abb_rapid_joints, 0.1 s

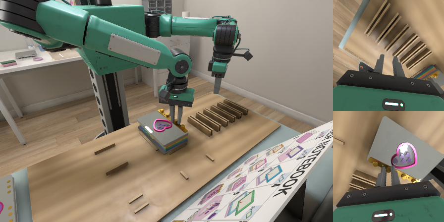R joints 108 13 -118 88 -71 67 120, 603 -9 73, 0 0 -100, -79 -61 0, 13. L joints 88 45 -84 102 89 -94 -92, 592 221 121, 1 0 -100, 51 -86 1, 24. Torso joints 550. Base. Camera 996 -348 449, -67 50 -55, 60 80 0
T_ROB_R: MoveAbsJ [107.7,12.6,-118.4,88.3,-70.8,67.0,120.1], vmax, fine, tool0;
T_ROB_R: g_MoveTo 13.4;
T_ROB_L: MoveAbsJ [88.2,44.9,-84.3,101.9,89.1,-94.1,-92.4], vmax, fine, tool0;
T_ROB_L: g_MoveTo 24.5;
Set_torso [549.8];
Set_base [0.0,0.0,0.0];

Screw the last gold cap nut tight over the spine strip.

T_ROB_R: MoveAbsJ [109.0,11.9,-120.1,88.2,-69.1,65.9,139.8], vmax, fine, tool0;
T_ROB_R: g_MoveTo 0.0;
Set_base [0.0,-0.1,0.0];
